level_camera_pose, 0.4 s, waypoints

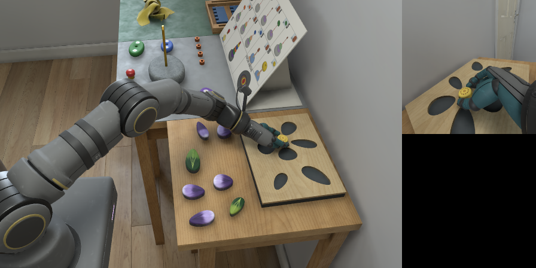R 216 745 676, 74 57 36, 43 0 -90, 19, tips 13 18 104, 13 62 105, 5 38 53. Base. Camera 778, 0 73 68, 100 0 0
R554686419574557536543500410019t500500500i500500500m500500500 B500500500

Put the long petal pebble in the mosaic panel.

R554686419574557536543500410025t500495500i500504500m500499508
